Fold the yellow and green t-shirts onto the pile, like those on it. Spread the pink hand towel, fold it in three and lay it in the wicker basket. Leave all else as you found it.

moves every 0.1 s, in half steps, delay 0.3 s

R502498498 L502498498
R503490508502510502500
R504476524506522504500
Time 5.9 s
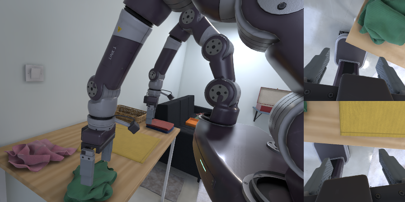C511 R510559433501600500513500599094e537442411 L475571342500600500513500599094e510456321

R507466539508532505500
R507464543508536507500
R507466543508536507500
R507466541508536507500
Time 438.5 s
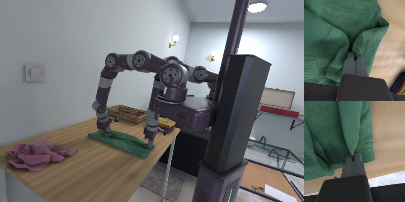C511 R516610458507598519531480593003e526485449 L444608480516587547528450582004e457492444

R504500500502500500523 L502498498500500500522
hold
hold
hold
hold
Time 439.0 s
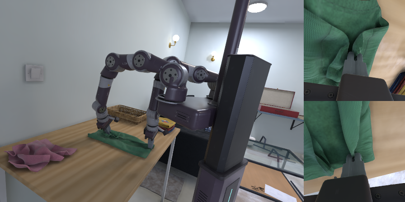C511 R517610459507598520531479593011e526485449 L444608480516587547528450582009e457492444

hold
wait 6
R500470496 L497462484
R500446494500500502500 L492432467
R500450504499500508500 L502434470494500504500
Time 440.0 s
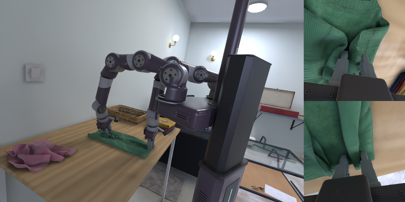C511 R517610459507598520531479593026e526486449 L444608480516587547528450582026e457492444

R503470514497500514500 L517458483488500505500
R506482523497500516500 L523472494484500505500
R508484523497500516500 L525474494484500505500
R506484523497500516500 L525472492484500505500
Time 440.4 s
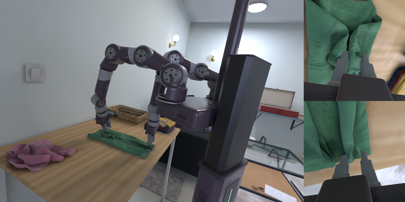C511 R516602459502598519532481593026e528477450 L445597475514589544529454584026e458480441

R507482519495500518500 L525470490481500507500
R507482519495500518500 L525470492481500507500
R505484520491498515500 L537470491477500508500
R506486527485496509500 L553472490469500510500
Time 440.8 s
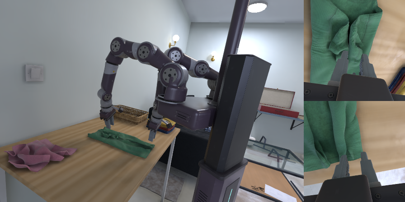C511 R517598464491598516534488593026e528472454 L449592474510594532530466589026e463471445

R506488529482496505500 L557472492467500510500
R506490527484498503500e494490558 L548476495471500508500e528478530
R504490522488498503500 L543480493475502508500
R505492516490498501500 L535484492481500507500
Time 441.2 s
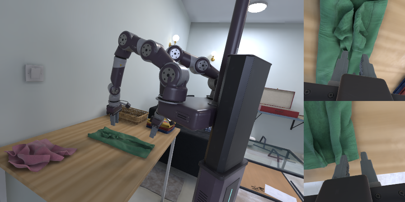C511 R518596469484598507533499594026e529469464 L458586472504599513531486594026e471462453

L520492495490500505500
hold
hold
hold
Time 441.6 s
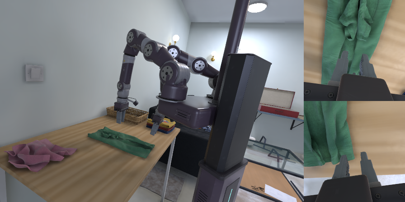C511 R519594473483598499532506595026e528468472 L464583472500600500532500595026e478458459

L488532505500500500508
L473566510
L465582510
L465584510
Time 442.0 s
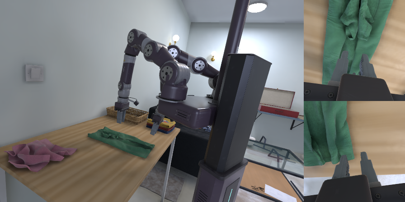C511 R519594473483598500532506595026e528468472 L463585472500600500532500595034e477460460

L480588505
L494588502
L502556500
L502516500
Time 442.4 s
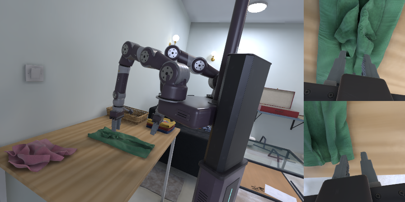C511 R518594473483599500532506595026e528468472 L456603474500600500532500595034e470478462

L490468503
L477442508
L463452513
L455484517
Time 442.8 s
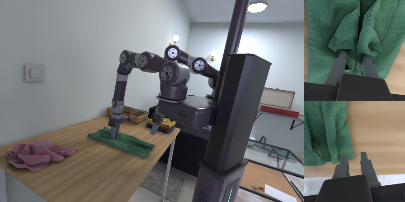C511 R519594473483599500532506595026e528468472 L455608474500600500532500595034e469483463

L463528513
L477554508
L494546502
L502510500
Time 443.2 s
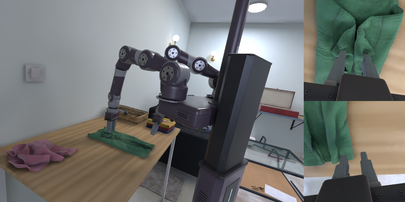C511 R519594473483599500532506595026e528468472 L447605477500600500532500595034e467482461

L510454497
L514418495
L510434497
L506472498
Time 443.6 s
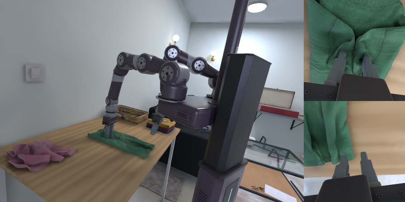C511 R518594473483599500532506595026e528468472 L446607477500600500532500595034e467485461

hold
hold
hold
hold
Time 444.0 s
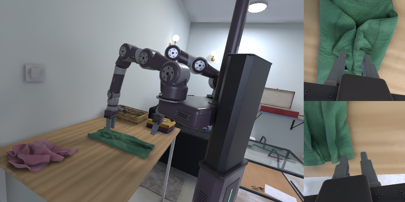C511 R519594473483599500532506595026e528468472 L447599476500600500532500595034e468477460

L504496500
hold
hold
hold
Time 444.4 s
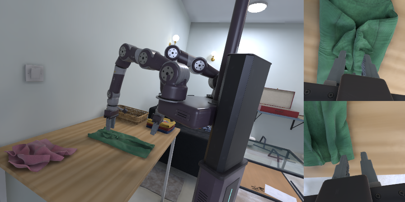C511 R519594473483599500532506595026e528468472 L447599477500600500532500595034e469477460

R503498512500492500514 L516494507502514500506
R504496524500484500500 L529492514502530500500
R504494530502482500500 L535490517502538500500
R504494530502482500500 L537492517502540500500
R504494530502482500500 L535490515504540500500
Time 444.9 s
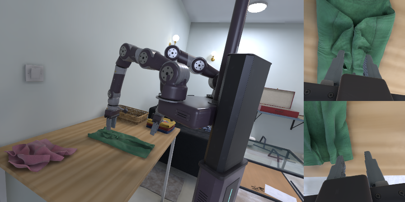C511 R519594475483599499527506596040e529468475 L450598478500600501542499591040e470476461

R504494530502482500500 L535490515504540500500
R504494530502482500500 L535490517504538500500
R504494530502482500500 L537492517502538500500
R504494530502482500500 L537492515502540500500
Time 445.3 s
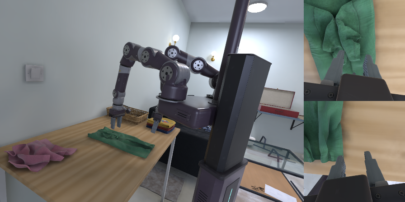C511 R519593482483599497514505599040e530467482 L457597482500600503566498575040e474473464

R502494528502482500500 L535490517504540500500
R502496528502482500500 L535490515504538500500
R504496530502482500500 L535490515504538500500
R504494530502482500500 L535490515504540500500
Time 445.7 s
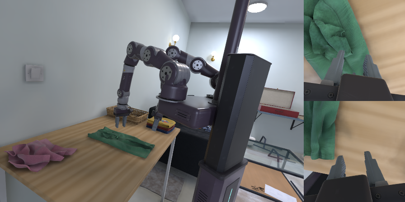C511 R519592488484599496500504600040e532466488 L464595485501600505584497554040e478471467

R504494530502482500500 L535492517502540500500
R504494528502482500500 L535492517502540500500
R504494528500482500500 L535490517504538500500
R502494528500482500500 L535490515504538500500
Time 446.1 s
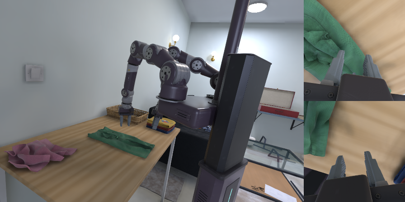C511 R520591494484599495487503599040e534465494 L470594489502600507596496528040e482469469

R504496530502482500500 L535492515504540500500
R504496528502482500500 L535492515504540500500
R504494528502482498500e507498513 L537490515504538500500e519494513
R504494528502482498500 L535490515502538500500
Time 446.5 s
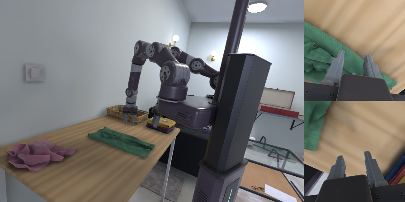C511 R520591501485599493474503596040e536465500 L477592492504600508600496500040e487468470

R504494528502480500500 L535492515502540500500
R504496528502480500500 L535492515504540500500
R504494528502482500500 L537490515504538500500
R506494529502482500500 L535490513504538500500
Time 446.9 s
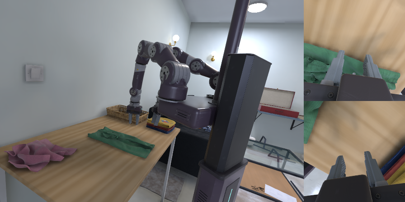C511 R520590507487599493461502592040e539464504 L484591496506599509596497472040e492467473

R504496528502482500500 L535492515504540500500
R504496528500480498500 L535492515502540500500
R504496528500480498500 L535492515502538500500
R504494528502482500500 L535492515504538500500
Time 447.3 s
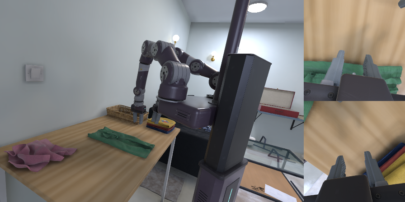C511 R521589513487599492449500586040e541464508 L491589499508599510584498446040e497466474

R504494526502484500500 L531492512504536500500
R503496516502488500500 L522492506502524500500
hold
hold
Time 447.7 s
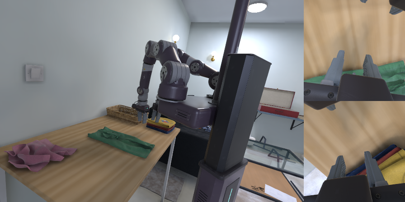C511 R521588519489599491439501579040e544464512 L498588502510599509566500425040e502465475

hold
R502498498
hold
R502498496 L500500498
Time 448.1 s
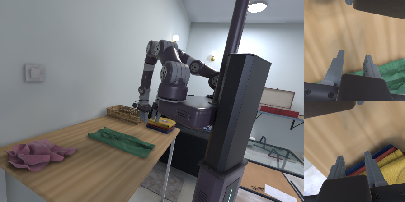C511 R521588520489599491437500577040e544465512 L499588503511599509563500422040e502465475

R500498496
hold
L500500498
R502498498
hold
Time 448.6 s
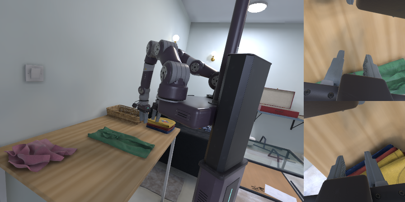C511 R521588520489599491437500577040e544464512 L499588503511599509563500422040e502465475

B496499507
B489498520
B481496536
B473494549
